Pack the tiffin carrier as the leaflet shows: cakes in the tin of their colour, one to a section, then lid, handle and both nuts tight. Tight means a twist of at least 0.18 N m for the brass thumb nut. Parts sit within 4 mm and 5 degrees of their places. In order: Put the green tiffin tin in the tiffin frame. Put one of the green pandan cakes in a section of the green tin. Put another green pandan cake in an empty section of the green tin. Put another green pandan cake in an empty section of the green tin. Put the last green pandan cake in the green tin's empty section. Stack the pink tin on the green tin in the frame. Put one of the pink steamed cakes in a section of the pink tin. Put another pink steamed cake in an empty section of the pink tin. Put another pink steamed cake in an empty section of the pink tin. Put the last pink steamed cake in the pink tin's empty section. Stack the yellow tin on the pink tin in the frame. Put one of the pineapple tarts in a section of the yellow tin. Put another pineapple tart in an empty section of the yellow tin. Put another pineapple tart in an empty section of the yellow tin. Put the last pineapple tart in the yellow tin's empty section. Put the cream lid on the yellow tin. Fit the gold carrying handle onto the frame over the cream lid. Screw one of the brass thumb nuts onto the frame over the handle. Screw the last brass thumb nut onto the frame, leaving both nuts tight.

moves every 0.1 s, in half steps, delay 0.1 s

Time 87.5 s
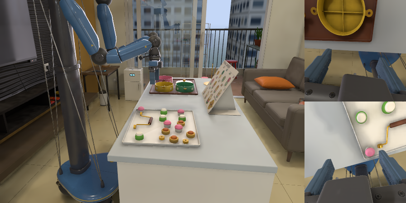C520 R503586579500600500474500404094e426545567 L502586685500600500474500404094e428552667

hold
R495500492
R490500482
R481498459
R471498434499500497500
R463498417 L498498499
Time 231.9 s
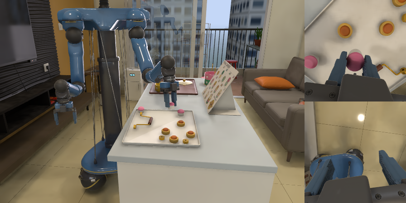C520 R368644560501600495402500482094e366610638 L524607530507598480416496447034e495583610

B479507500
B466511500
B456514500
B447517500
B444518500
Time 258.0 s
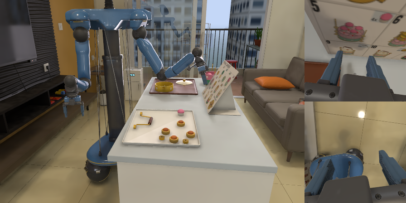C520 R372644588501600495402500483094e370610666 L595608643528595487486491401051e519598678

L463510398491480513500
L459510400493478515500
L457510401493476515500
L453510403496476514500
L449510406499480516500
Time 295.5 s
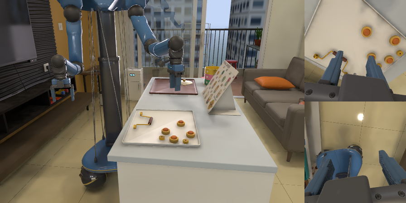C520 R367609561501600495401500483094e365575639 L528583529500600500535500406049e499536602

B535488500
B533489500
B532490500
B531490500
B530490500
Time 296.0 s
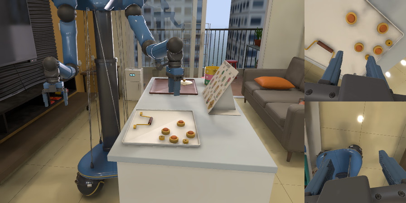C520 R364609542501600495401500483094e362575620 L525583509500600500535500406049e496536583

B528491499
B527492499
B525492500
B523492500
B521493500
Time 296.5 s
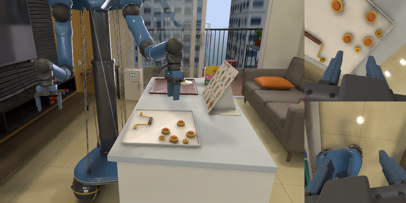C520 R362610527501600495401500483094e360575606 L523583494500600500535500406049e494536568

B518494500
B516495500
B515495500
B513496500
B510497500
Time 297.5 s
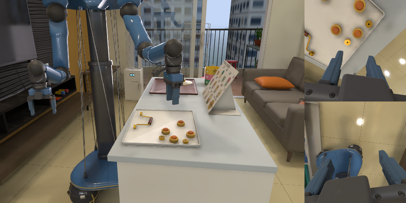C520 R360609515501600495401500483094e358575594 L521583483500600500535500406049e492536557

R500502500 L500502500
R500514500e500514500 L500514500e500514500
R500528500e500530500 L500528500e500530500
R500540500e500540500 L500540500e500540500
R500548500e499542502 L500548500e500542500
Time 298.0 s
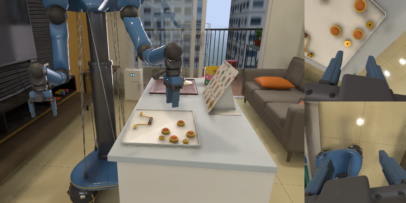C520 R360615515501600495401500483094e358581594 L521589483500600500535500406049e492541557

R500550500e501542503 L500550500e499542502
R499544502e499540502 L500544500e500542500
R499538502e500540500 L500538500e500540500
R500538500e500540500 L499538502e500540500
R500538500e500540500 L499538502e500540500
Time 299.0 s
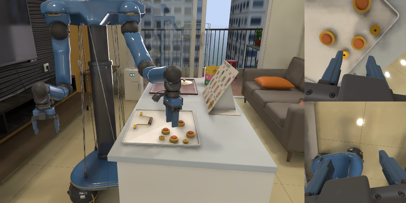C520 R360639515501600495401500483094e358603595 L521613483500600500535500406049e492564557

R502534501e501540498 L500534500e500540500
R500526500e500540496 L500526500e501538498
R499514502
L500502500
hold
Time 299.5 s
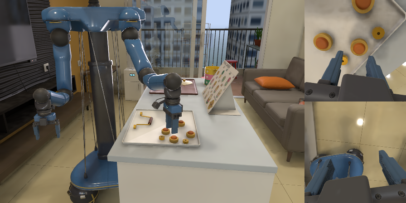C520 R360644515501600495401500483094e358610594 L521618483500600500535500406049e492571557

hold
R500500500
hold
L507504497
L517508492500498500500
L517524492
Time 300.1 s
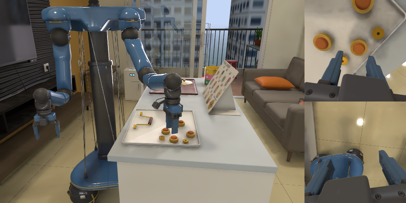C520 R360644515501600495401500483094e358610594 L522619482500600500535500406049e493569556

L509542496500500500497
L502548501
L500538500
L498522499
L498506499498500499497
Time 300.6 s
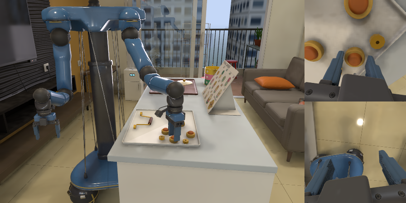C520 R360644515501600495401500483094e358610594 L524629482500600500535500406046e494568555

hold
L499500502500500500497
hold
L502500501500500500497
hold
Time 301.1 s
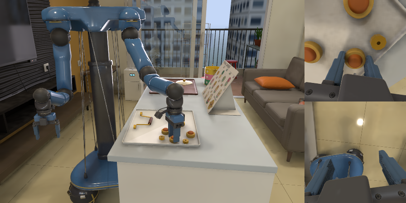C520 R360644515501600495401500483094e358610594 L524629481500600500535500406040e494569556

hold
L499500502500494500497
L499498502500488500500
L500496500500486500500
L501496498500484500497
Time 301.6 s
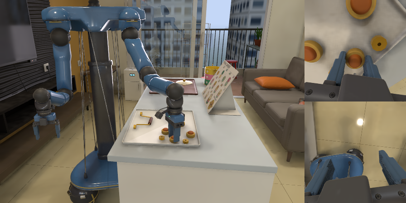C520 R360644515501600495401500483094e358610594 L524629482500600500541500409038e494569556

L500498500500488500500
hold
hold
L500498500500500500497
hold
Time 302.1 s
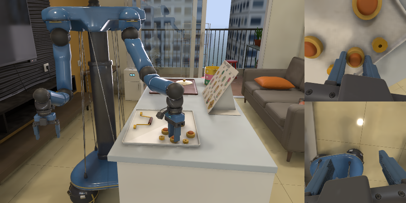C520 R360644515501600495401500483094e358610594 L524629482500600500547500412036e494569556

hold
hold
hold
L500488500
L501474503
L507458514498500496500
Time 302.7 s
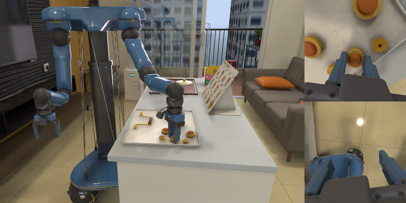C520 R360644515501600495401500483094e358610594 L524627481501600500547499412035e494569556

L518454528493500493500
L535462553492500490500
L548474578491500487500
L554480589491498487500
L556482590490498489500
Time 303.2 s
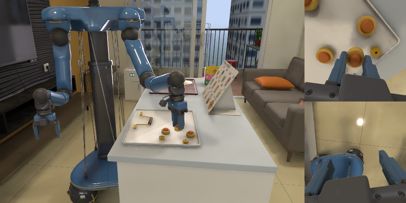C520 R360644515501600495401500483094e358610594 L532617495509599492546489412035e494584570

L556480590490500489500
L554480589491500487500
L556480590491498487500
L556480590491498487500
L556480590490500486500
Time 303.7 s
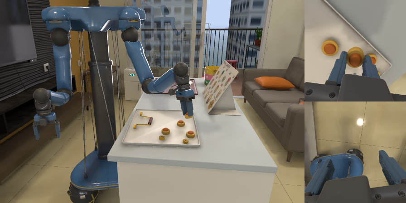C520 R360644515501600495401500483094e358610594 L548612519520596483545475414035e496596587

L555480588490500486500
L550482582491498487500
L543484570494498491500
L531488551495500492500
L520494532
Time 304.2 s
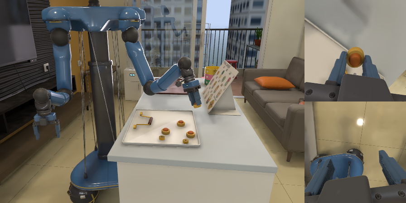C520 R360644516501600495401500483094e358610594 L562607540530592474543463417035e497601599

L509496513
hold
hold
L500500500
hold
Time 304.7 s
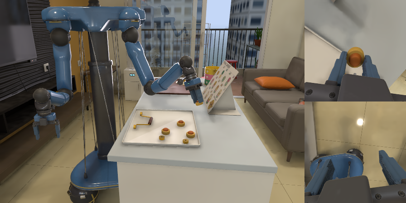C520 R360644515501600495401500483094e358610594 L564606543531591474542462417035e497601599

hold
hold
L500500500
L500500500498500499500
L500500500
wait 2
B497501500
B487505500
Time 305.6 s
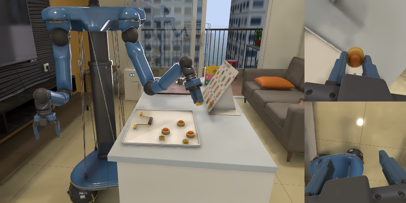C520 R360644516501600495401500483094e358610595 L564606543531591473542462418035e497601600

B473510501
B460514501
B451516501
B447518501
B449518501
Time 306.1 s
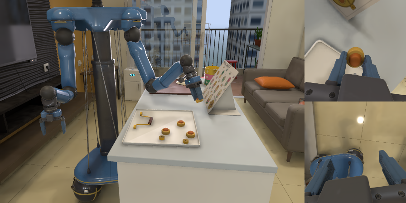C520 R364644536501600495401500483094e362610617 L568606563531591474542462418035e501601623

B455516501
B464512501
B477508500
B490504500
hold
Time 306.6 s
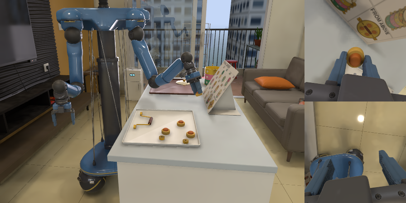C520 R367644557501600495401500483094e365610635 L571606585531591473542461418035e504601641

hold
hold
hold
hold
hold
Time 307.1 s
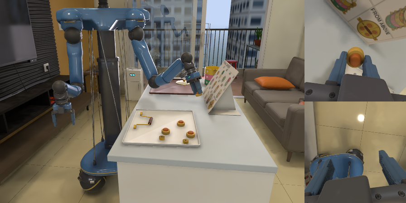C520 R367644556501600495401500483094e365610634 L571606584531591474542462418035e504601641

hold
hold
hold
L506496513494500494500
L513492527490500486500
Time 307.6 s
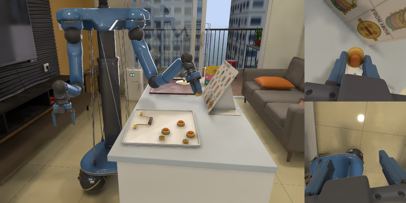C520 R367645556501600495401500483094e365610635 L571606584532591473542461418035e503602642

L522488555493498488500
L530484576497496493500
L536482592499496494500
L538482600502498494500
L540482604503498492500
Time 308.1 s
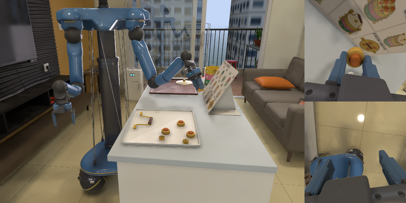C520 R367644556501600495401500483094e365610635 L579603603540586470540454421035e503604651

L540482604503496492500
L540480604504496493500
L540480604507496493500
L540480604508494491500
L539482603508494491500
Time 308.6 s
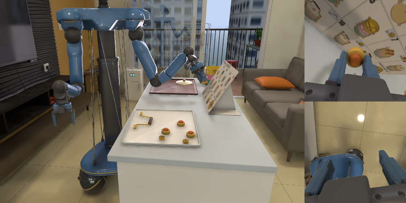C520 R367644556501600495401500483094e365610635 L591597631547584474539454420035e508603661

L539482603509494494500
L539482606512494496500
L539482606513494499500
L537482605512494500500
L536482606512494503500
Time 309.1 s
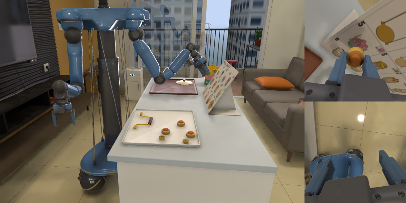C520 R367644556501600495401500483094e365610635 L603593660552584484541459418035e517599670

L536482606513492506500
L536482606512492508500
L535482605511494509500
L535482605510494511500
L533482604509494515500
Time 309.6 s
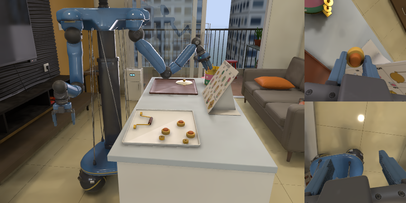C520 R367644556501600495401500483094e365610635 L613588689546589496548471417035e530589681

L531484603506494520500
L531482603504494527500
L531482603503494528500
L531486600501494529500
L524504584500496526500
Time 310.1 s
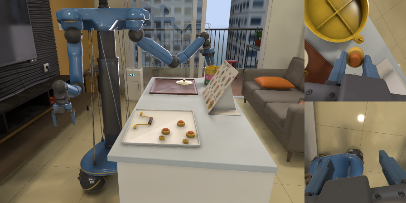C520 R367644556501600495401500483094e365610635 L623584717525597502557487419035e545566695

L518522564498496525500
L510532540497496524500
L500530514496498521500
L497522501498500515500
hold
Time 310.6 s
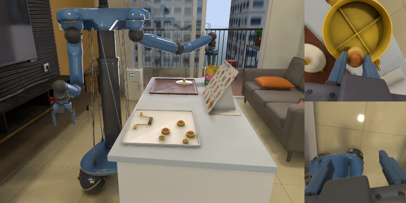C520 R367644556501600495401500483094e365610635 L626590730502600500561499421035e552547701

hold
hold
L500508500
L500518500
L498530499
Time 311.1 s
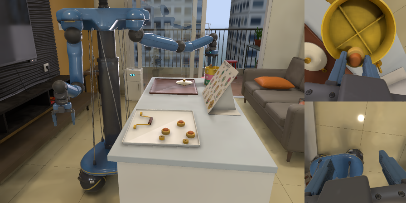C520 R367644556501600495401500483094e365610635 L626592730501600500561499421035e552547701

L498540499
L500542500
L501536498
L500526500
L500516500500500500513
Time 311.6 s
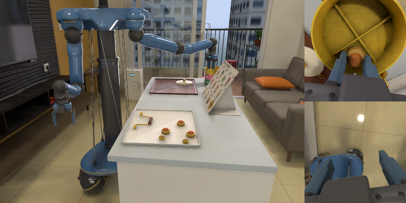C520 R367644556501600495401500483094e365610635 L626602729501600500561499421035e551550700

L500506500
hold
hold
hold
hold
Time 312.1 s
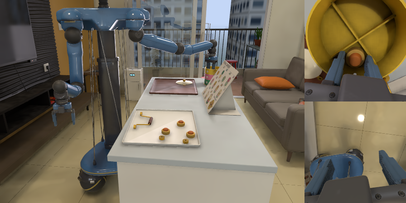C520 R367644556501600495401500483094e365610635 L626603729501600500561499421048e551550700

hold
hold
L503488502504500490500
L505470503507498481500
L503444502508498479500
L501424498508496479503
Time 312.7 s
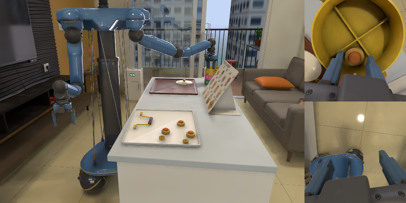C520 R367644556501600495401500483094e365610635 L627597730512599504561496421048e548559699

L492434476507492478500
L480460449504490479500
L470488424502488478500
L461506409501488477500
L457516401497490479500
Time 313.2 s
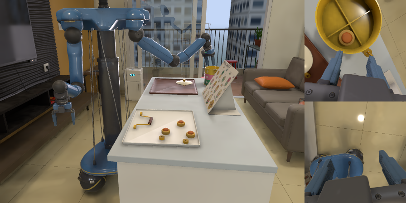C520 R367644556501600495401500483094e365610635 L620588715532594510567485427051e539578689

L457516401495490482500
L457514401491490485500
L455514400490490486500
L455516400488492485500
L456516398488492485500
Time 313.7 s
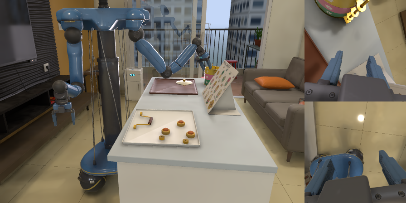C520 R367644556501600495401500483094e365610635 L607591688546588506569468435051e523595676

L456516398485492486500
L456514398483492486500
L456514398481494488500
L455514400480494490500
L455514400478494493500
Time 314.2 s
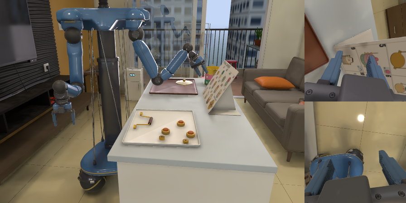C520 R367644556501600495401500483094e365610635 L594595661557582497569451446051e506605666

L453514399476494497500
L453516399477496499500
L453516399477496502500
L451514398477496507500
L451514398477496509500
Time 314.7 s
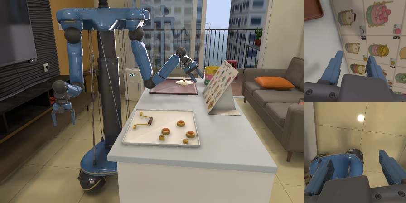C520 R367644556501600495401500483094e365610635 L581599633557581482571441462051e494608661

L450516399478496512500
L450516399479496515500
L450516399482496517500
L449516401484496518500
L448516400485496519500
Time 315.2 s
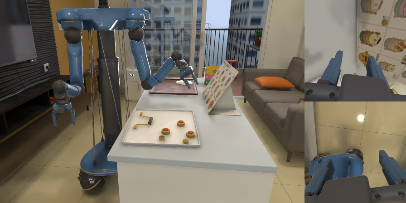C520 R367644556501600495401500483094e365610635 L566604606546584470581447476051e490609656

L449516401489496521500
L449516401492494523500
L448516403494492525500
L448516403495492523500
L448516403499492521500
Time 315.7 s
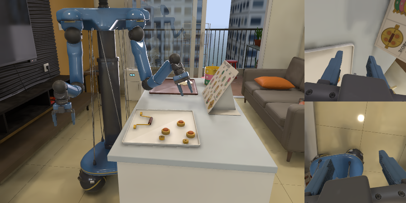C520 R367644556501600495401500483094e365610635 L551608579530590467592463485051e492606645

L448516403501492520500
L450514404501492520500
L449514406503492518500
L449514406504490517500
L449514406506490516500
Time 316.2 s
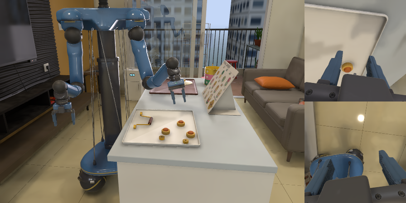C520 R367644556501600495401500483094e365610635 L536613553517595473598481492051e494599628

L452514405506490516500
L451514407509490515500
L451514409515488514500
L455514414517488514500
L460512425519490512500
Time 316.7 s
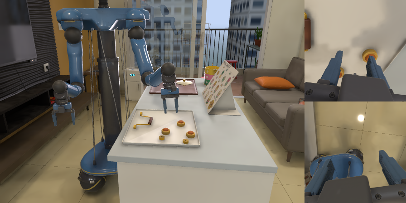C520 R367644556501600495401500483094e365610635 L522617528506599486600495502051e493584607

L471506448520494510500
L483502470519496507500
L493500488511498505500
hold
hold
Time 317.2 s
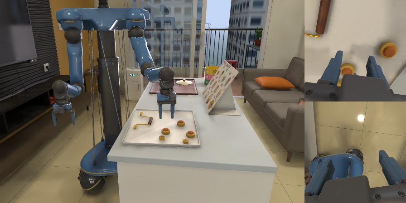C520 R367645556501600495401500483094e365610635 L517619520500600500600500505051e494571596

hold
hold
B504499500
B512496500
B520493500
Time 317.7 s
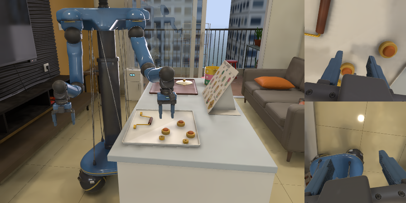C520 R367644554501600495401500483094e365610632 L517618519500600499600500505051e494571594

B525492500
B526491500
B525491501
B521493501
B514496500
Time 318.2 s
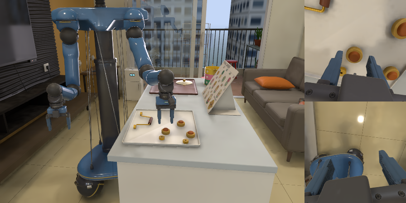C520 R365645539501600495402500483094e363610618 L515619504500600500600500505051e492571580

B506498500
hold
hold
hold
hold
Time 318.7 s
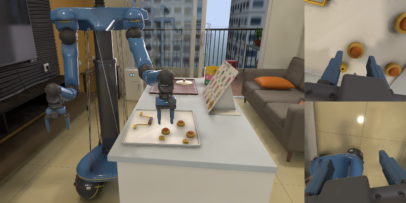C520 R365644538501600495402500483094e363610617 L515618503500600500600500505051e491571578

hold
hold
hold
hold
hold
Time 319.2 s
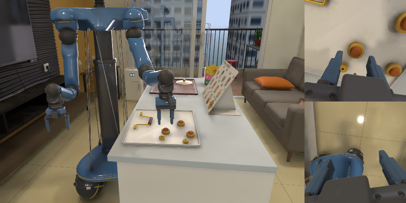C520 R365644538501600495402500483094e363610617 L515619503500600500600500505051e491571578

hold
L501510498
L504520498
L504534498
L503542499500500500497
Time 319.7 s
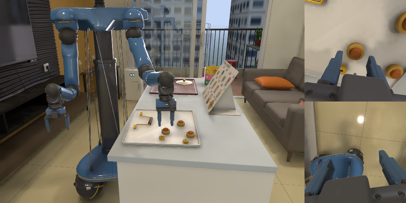C520 R365644538501600495402500483094e363610617 L515623502500600500600500505051e492571578

L502538501
L500526500
L500514500
L500504500500500500497
hold
